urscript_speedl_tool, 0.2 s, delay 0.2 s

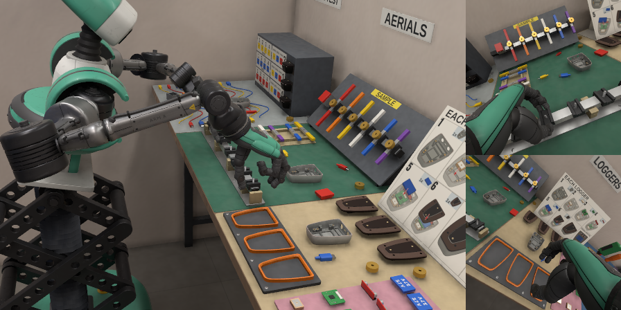R 70 498 940, 0 100 0, 95 0 30, 51, tips 16 14 124, 24 79 125, 6 80 125, -10 40 66, -21 39 60. L -2 608 1426, 14 94 -31, -95 3 -32, 27, tips 15 -25 124, 24 -66 125, 6 -67 125, -10 -43 56, -22 -42 51. Base. Camera 670, 1 42 91, 100 -4 0

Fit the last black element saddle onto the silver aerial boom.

speedl(in_tool([0.000, 0.000, 0.000, 0.00, 0.00, 0.00]), a=5) # right
rq_move(120) # right
set_thumb([0.000, 0.000, 0.000]) # right
set_index([0.000, 0.000, 0.000]) # right
set_middle([0.000, 0.000, 0.000]) # right
set_ring([0.000, 0.000, 0.000]) # right
set_little([0.000, 0.000, 0.000]) # right
speedl(in_tool([-0.006, 0.005, 0.014, 0.00, 0.00, 0.00]), a=5) # left
rq_move(225) # left
set_thumb([0.000, 0.000, 0.000]) # left
set_index([0.000, 0.000, 0.000]) # left
set_middle([0.000, 0.000, 0.000]) # left
set_ring([0.000, 0.000, 0.000]) # left
set_little([0.000, 0.000, 0.000]) # left
set_base([0.000, 0.000, 0.00])
